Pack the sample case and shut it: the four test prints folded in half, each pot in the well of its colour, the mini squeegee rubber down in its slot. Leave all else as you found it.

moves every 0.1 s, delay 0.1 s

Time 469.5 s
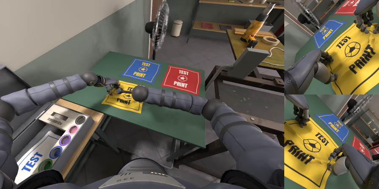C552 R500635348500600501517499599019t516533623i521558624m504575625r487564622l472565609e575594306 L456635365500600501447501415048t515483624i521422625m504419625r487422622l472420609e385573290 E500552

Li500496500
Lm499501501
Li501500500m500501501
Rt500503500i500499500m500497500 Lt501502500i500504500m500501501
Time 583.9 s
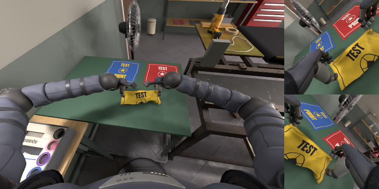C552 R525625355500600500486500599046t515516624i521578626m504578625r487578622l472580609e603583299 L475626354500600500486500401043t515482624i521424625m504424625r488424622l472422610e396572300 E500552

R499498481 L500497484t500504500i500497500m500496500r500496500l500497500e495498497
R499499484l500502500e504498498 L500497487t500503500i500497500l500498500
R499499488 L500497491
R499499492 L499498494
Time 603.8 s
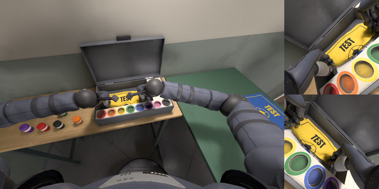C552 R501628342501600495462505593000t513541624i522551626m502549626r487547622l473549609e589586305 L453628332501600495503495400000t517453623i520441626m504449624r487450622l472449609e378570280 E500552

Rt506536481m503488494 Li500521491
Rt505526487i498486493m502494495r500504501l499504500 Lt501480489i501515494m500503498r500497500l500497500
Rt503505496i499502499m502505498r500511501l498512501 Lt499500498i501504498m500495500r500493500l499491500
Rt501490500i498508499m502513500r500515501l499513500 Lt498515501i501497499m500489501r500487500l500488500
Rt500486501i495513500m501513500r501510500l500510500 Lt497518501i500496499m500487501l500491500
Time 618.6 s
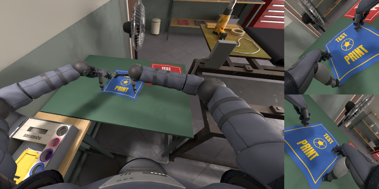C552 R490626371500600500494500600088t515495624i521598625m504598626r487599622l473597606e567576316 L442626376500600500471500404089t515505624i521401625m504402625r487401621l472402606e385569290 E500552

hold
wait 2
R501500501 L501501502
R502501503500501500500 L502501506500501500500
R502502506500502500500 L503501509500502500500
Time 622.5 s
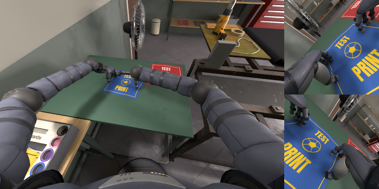C552 R494635382500600501509499600065t515507624i521578626m504596625r487576622l473570609e562578316 L448635394500600501458501409054t515487624i521423625m504415625r487427621l472430609e400574303 E500552

Ri500495500r500495500l500495500 Lt500494500i500505500m500505500r500505500l500505500
Rt500506500i500494500r500494500l500495500 Li500505500m500505500r500505500l500505500
Rt501506500r500494500l500495500 Lt500495500i500506500m500505500r500505500l500505500
Rt501506500i500498500r500494500l500495500 Lt500495500i500506500m500505500r500505500l500505500
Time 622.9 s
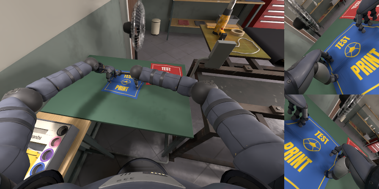C552 R494635382500600501509499600061t514510624i521577626m504596626r487570622l472564609e562578316 L448635394500600501458501409047t515484624i521425626m504420625r487432621l472436609e400574303 E500552

Rt500506500r500494500l500495500 Lt500495500i500507499m500505500r500505500l500505500
Rt500506500r500494500l500495500 Lt500495500i500502499m500505500r500505500l500505500
Rt500506500r500494500l500495500 Lt500495500m500505500r500505500l500505500
Rt500506500r500494500l500495500 Lt500494500m500505500r500505500l500505500
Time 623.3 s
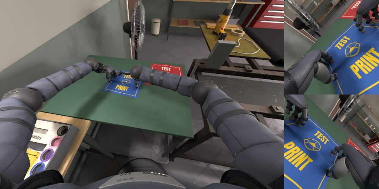C552 R494635382500600501509499600058t515514625i521578626m504596626r487562622l472557609e562578316 L448635394500600501458501409038t515480624i521428625m504426625r487439621l472443609e400574303 E500552

Rt500506500r500494500l500495500 Lt500494500m500505500r500505500l500505500
Rt500507500r500494500l500495500 Lt500493500i500499500m500505500r500505500l501506500
Rr500494500l500495500 Lt500493500m500505500r500505500l501505500
R501503501500500500500t500508500r500494500 Lt500498499m500505500r500505500
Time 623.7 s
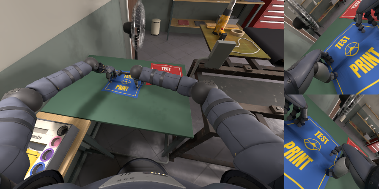C552 R494635382500600500509500600056t514516625i521578626m504596626r487555622l472551609e562578316 L448635394500600500458500409034t515479625i521427625m504432625r487445622l472449609e400574303 E500552

Rt501510499i500494499m500498500r500518501l498514502 Lt500498499m500505500r500505500
Rt502524494i500486497m500493499r500527499l501532500 Lm500505500r500505500
Rt504538488i499480495m500489499r500523499l501529499 Lm500505500r500505500
Rt504536487i499481495m500487499r501509499l503516498 Lm500505500
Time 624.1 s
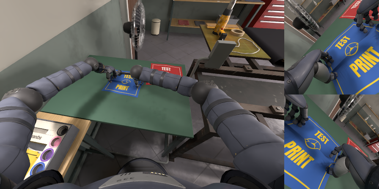C552 R494635382500600501508499600026t516537620i521564623m504592625r487576622l471576610e562578315 L448635394500600501458501409033t515479624i521426625m504437625r487452622l473451609e400574303 E500552

Rt503522491i499486496m500487499r500498500l501501499 Lm500505500
Rt501512495i500488496m500488499r500495500l500495500 Lm500506500
Rt502512495i500486496m500491499r500494500l500494500 Lt501491499i500503500m500502499r500486500l499492500
Rt502513495i500485496m500492500r500495500l500495500 Lt502477494i500510498m501506497r500485500l500486500
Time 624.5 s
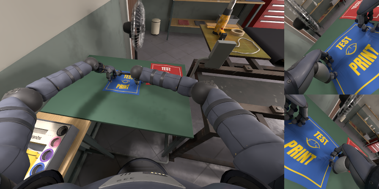C552 R494635381500600501508499600008t517549617i520561623m504582624r487574622l472576609e562579315 L448635395500600501458501409029t515477624i521426625m504439626r487453622l473451609e400574303 E500552

Rt502513494i499484495r500496500l500496500 Lt503466488i500517496m501509495
Rt502514493i499483494m500493499r500497500l500496500 Lt503468486i499518495m501511496r500497500l500494500
Rt502516492i499482493m500494499r500497500l500496500 Lt502480491m500509497r500502500l500501500
Ri500481493r500497500 Lt501490496i500509497m500507498r500504500l500504500
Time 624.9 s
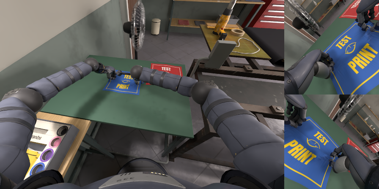C552 R494635381500600501508499600003t517549618i520561624m504575623r487569622l472570609e562579315 L448636394500600500458500409000t517446615i520440622m505449622r487440622l472438609e400575303 E500552

Rt502516492i500480493l500498500 Li500510497m500506499r500504500l500504500
Rt502517491m500498500r500498500l500498500 Lt498517509i500495503m500497504r500503500l500503500
Ri498479492m500498500r500498500 Lt498515509i500497503m500499504r500505500l500506500
Rt502517491m500498500r500498500l500498500 Lt498513508i500499502m500500503r500505500
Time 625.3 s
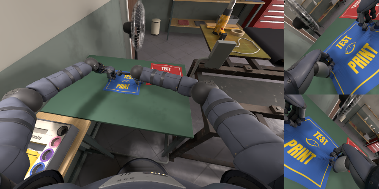C552 R494635382500600501509499600001t517550618i522561625m504572623r487566622l472568610e562578315 L447635394500600501458501409000t516451620i521438625m504450624r487445622l472443609e400575303 E500552

Rt503518491i498478492m500498500r500498500 Lt499507505i500503501m500503501r500505500l500506500
R500502500m500498500l500498500 Lt499502502i500504500r500506500l500505500
Rt504518490i500477491r500498500 Lt499500502i500505500m500502500
Rt504519489i499476490m500497499r500498500l500498500 Lt499499501i500506500
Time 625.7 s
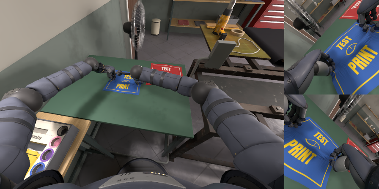C552 R494635381500600501509499600001t516550619i521561626m504571624r487564622l472566610e562578316 L448635395500600501458501409000t516454624i521442626m504452626r487452622l472450610e400574303 E500552

Ri499476491
Rt504520489 Lt499499500i500507499
Rr500499500 Li500509498
Ri503475490r500498500l501499500
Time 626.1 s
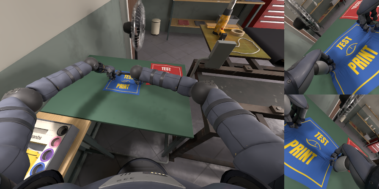C552 R493635381500600501508499600000t513550619i516561626m504570623r487563622l472564610e562578315 L448635395500600501458501409000t516454625i521443627m504452626r487453622l472451610e400574303 E500552

Rt506521488m500497500 L499504499i500510498
Lt499496499i499508498
Rl500499500 Lt501482493i498513495m500505497
Ri502474490 Lt503469485i497520491m501509495
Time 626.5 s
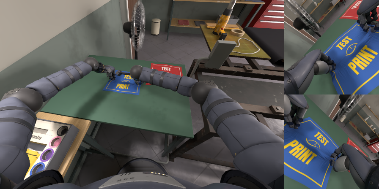C552 R494635381500600501508499600000t513550619i517561626m504569624r487561622l473563610e562578316 L448635395500600501458501409000t516453625i522445627m504452626r487453622l472451610e400574303 E500552

L499503500t504463480i497524489m501511494
Rt505522488
Rm500496499r500499500l500499500
hold
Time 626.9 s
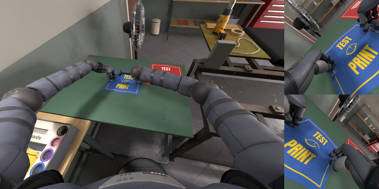C552 R494635382500600501509499600000t516550620i525559627m504571625r487561622l473563609e562578316 L447635395500600501458501409000t515448623i522444627m504457624r487453622l472451610e400574303 E500552

Lt505469482m501506496
Rt504523487m500494498
hold
R498503500
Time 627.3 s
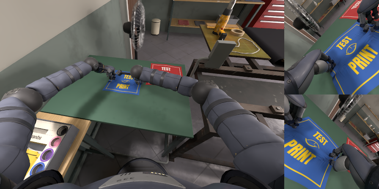C552 R494635382500600501509499600000t516550620i525559627m504571625r487560622l473562609e562578316 L447635395500600501458501409000t514446622i523444627m504460622r487453622l472451610e400574303 E500552

Rr500499500
hold
Lt506472483
hold
R500501501500500500500 L499501501500500500500
Lm501502499
hold
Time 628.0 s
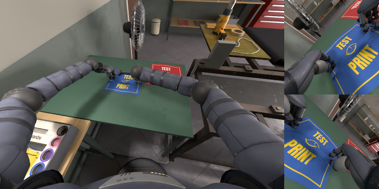C552 R494635382500600501509499600000t516550620i525559627m504571625r487560622l473562609e562578315 L447635395500600501458501409000t513442621i522446627m504460621r487453622l472451610e400574303 E500552

Rl500499500
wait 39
Lt506476485
hold
hold
hold
hold
hold
L500499500
L500498500500499500500
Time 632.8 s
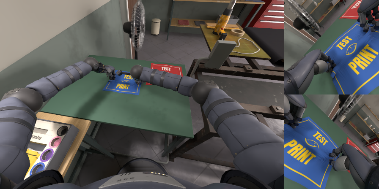C552 R494635382500600501509499600000t516551620i525559627m504571625r487559622l472561609e562578315 L447635395500600501458501409000t513442620i522447626m504460621r487453622l472451610e400574303 E500552

L500497501500498500500
L500496501499497500500
L501494500499496500500
L501493500499496500500
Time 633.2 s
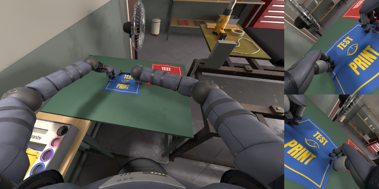C552 R494635382500600501509499600000t516551620i525559627m504571625r487559622l472561609e562578315 L447633395500600500460500408000t513442620i522447626m504460621r487453622l472451610e400574303 E500552

L500493501500497500500
L500495501500497500500
L500497500
L500498500499499500500
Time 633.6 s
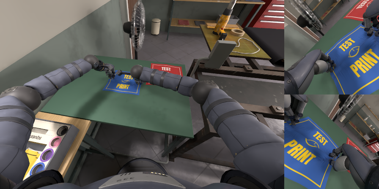C552 R494635382500600501509499600000t516551620i525559627m504571625r487559622l472561609e562578315 L448631395500600500466500406000t513442620i522447626m504460621r487453622l472451610e400572303 E500552

hold
Lt502515504i499502499m500490504r500496500l500496500
Lt501515504i500502500m499489504
Lt501514503r500497500
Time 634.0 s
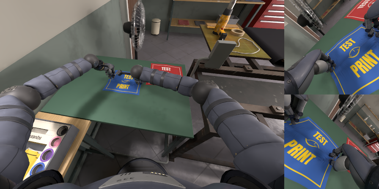C552 R494635382500600501509499600000t516551620i525559627m504571625r487559622l472561609e562578315 L448630394500600499466499406000t513443621i522447626m504460621r487452622l472450609e400572303 E500552

Lt500511502m499490504
Lt499511502m498490505
Lt499510502i500503499
Lt499508501i500503499
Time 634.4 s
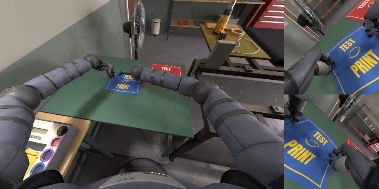C552 R494635382500600501509499600000t516551620i525559627m504571625r487559622l472561609e562578315 L448630394500600499466499406000t514446619i523447627m505460619r487449622l472447610e400572303 E500552

hold
Lt498508502i500501500
Lm497489506
Lt497508502
L500500501t497510502i501498501m496488507r500498500l500499500
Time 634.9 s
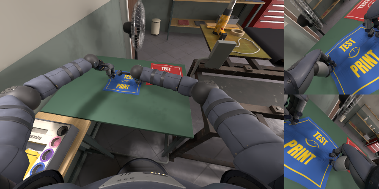C552 R494635382500600501509499600000t516551620i525559627m504571625r487559622l472561609e562578315 L448630394500600499466499406000t515447618i524448626m505461619r487449622l472447610e400572303 E500552

Lt497519503i501492502m496480508r500491500l499491500
Lt496529503i502483503m495472508r500483501l500483500
Lt495532503i502482503m495473507r499482501
Lt498519501i500485501m499483501r500489500
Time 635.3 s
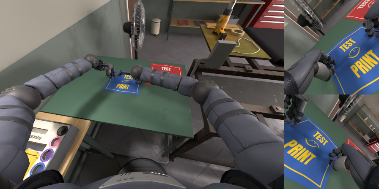C552 R494635382500600501509499600000t516551620i525559627m504571625r487559622l472561609e562578315 L448630395500600499466499406021t511472621i526435629m501437626r487434623l472432610e400572303 E500552

Lt501508501i498492500r501496499l501494499
Lt502502502i498493500m500495500r501498499
Lt502500502i498494499
Li499495498m500499500l500499500
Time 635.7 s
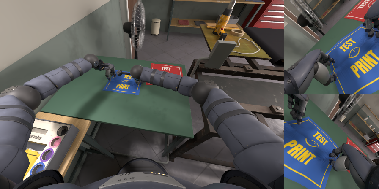C552 R494635382500600501509499600000t516551620i525559627m504571625r487559622l472561609e562578315 L448630395500600499466499406035t512480622i524430629m501429626r487429622l473427609e400572303 E500552

Lt501499501i499496498
Lt501499501
Lt501499501i499501498
hold
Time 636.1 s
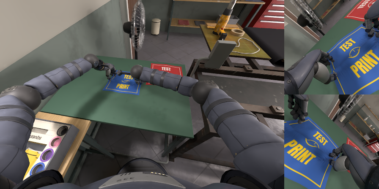C552 R494635382500600501509499600000t516551620i525559627m504571625r487559622l472561609e562578315 L448630395500600499466499406036t514479624i522426627m501429626r487428622l472426609e400572303 E500552

hold
L500501500i499501499
L500502500
L500504500t501499500
L501505500
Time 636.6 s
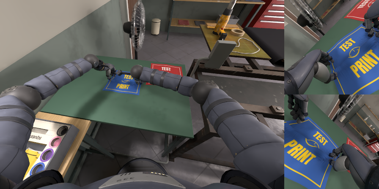C552 R494635382500600501509499600000t516551620i525559627m504571625r487559622l472561609e562578315 L448631395500600499466499406034t514478624i521429626m501429626r487428622l472426609e400572303 E500552

L501505500
L501506500
L500506500
L500506500
